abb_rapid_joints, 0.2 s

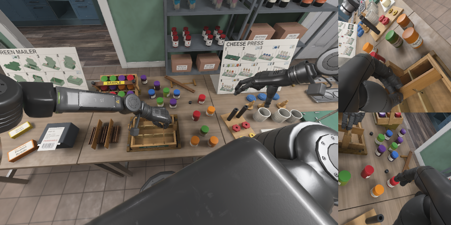R joints 104 131 -93 125 107 -70 -34, 198 -475 1072, 0 0 -100, 89 45 0, 96, tips 15 -12 123, 23 106 124, 6 106 125, -10 40 67, -21 39 60. L joints 95 0 -129 89 -30 18 106, 329 -142 902, 3 -10 -99, 38 92 -9, 0, tips 15 -40 124, 23 -54 126, 7 -54 125, -10 -43 56, -22 -42 51. Torso joints 379. Base. Head -27 56. Camera 54 -36 1459, 50 -25 -83, -45 -89 0
T_ROB_R: MoveAbsJ [104.1,130.6,-93.3,125.2,106.8,-70.1,-33.8], vmax, fine, tool0;
T_ROB_R: g_MoveTo 96.0;
T_ROB_R: Set_thumb [15.0,-12.3,123.0];
T_ROB_R: Set_index [23.2,105.6,124.3];
T_ROB_R: Set_middle [5.9,106.3,125.3];
T_ROB_R: Set_ring [-9.6,39.9,66.6];
T_ROB_R: Set_little [-21.5,39.3,59.6];
T_ROB_L: MoveAbsJ [94.9,-0.1,-128.8,89.3,-30.3,18.5,105.9], vmax, fine, tool0;
T_ROB_L: g_MoveTo 0.0;
T_ROB_L: Set_thumb [14.9,-40.0,124.3];
T_ROB_L: Set_index [23.4,-53.6,125.6];
T_ROB_L: Set_middle [6.7,-54.2,125.1];
T_ROB_L: Set_ring [-10.1,-43.4,55.5];
T_ROB_L: Set_little [-22.1,-41.9,50.9];
Set_torso [378.7];
Set_base [0.0,0.0,0.0];
Set_head [-27.0,56.0];

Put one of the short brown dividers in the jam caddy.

T_ROB_R: Set_thumb [14.9,-12.0,123.1];
T_ROB_R: Set_index [23.3,105.6,124.3];
T_ROB_R: Set_ring [-9.6,40.0,66.6];
T_ROB_R: Set_little [-21.3,39.4,59.5];
T_ROB_L: MoveAbsJ [94.2,-0.2,-129.2,89.2,-30.5,17.9,105.6], vmax, fine, tool0;
T_ROB_L: Set_thumb [16.1,-54.9,119.0];
T_ROB_L: Set_index [21.7,-45.9,122.6];
T_ROB_L: Set_middle [5.7,-47.8,121.7];
T_ROB_L: Set_ring [-10.5,-42.9,55.6];
T_ROB_L: Set_little [-21.5,-41.5,50.9];
Set_base [0.1,0.0,0.0];
